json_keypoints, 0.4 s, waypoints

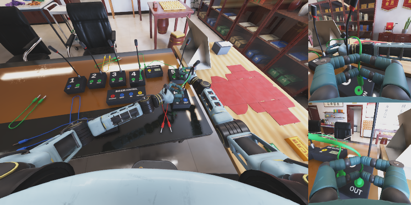R 748 -176 96, 88 46 -9, 47 -88 7, 0, tips 19 -5 110, 19 8 110, -19 8 109, -19 -7 109. L 513 -136 149, 54 -84 -3, -84 -54 0, 0, tips 19 6 109, 19 -6 109, -19 -9 110, -19 7 109. Base. Head 2 56. Camera 123 2 580, 56 2 -83, 3 -100 0
{"right": {"points": [642.3, -231.1, 107.8, 743.4, -166.8, 95.7, 752.8, -184.3, 97.2], "thumb": [18.6, -4.6, 109.7], "index": [18.6, 7.5, 109.6], "middle": [-18.6, 7.6, 108.5], "ring": [-18.6, -6.9, 108.7]}, "left": {"points": [448.6, -35.3, 152.6, 504.8, -141.7, 148.8, 521.7, -130.9, 148.9], "thumb": [18.6, 6.3, 108.8], "index": [18.6, -6.2, 109.0], "middle": [-18.6, -8.7, 109.5], "ring": [-18.6, 7.1, 109.4]}, "base": [0.0, 0.0, 0.000], "head": [0.035, 0.971]}

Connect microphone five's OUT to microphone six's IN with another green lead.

{"right": {"points": [642.2, -231.5, 102.7, 743.3, -167.1, 91.2, 752.7, -184.7, 92.6], "thumb": [18.6, 3.4, 103.2], "index": [18.6, -4.6, 100.1], "middle": [-18.6, -2.9, 101.0], "ring": [-18.6, 2.7, 101.7]}, "left": {"points": [449.0, -35.6, 152.8, 505.3, -142.0, 148.6, 522.2, -131.2, 148.6], "thumb": [18.6, 3.0, 106.5], "index": [18.6, -1.0, 105.6], "middle": [-18.6, -2.5, 105.3], "ring": [-18.6, 1.0, 105.2]}, "base": [0.2, -0.1, -0.001]}
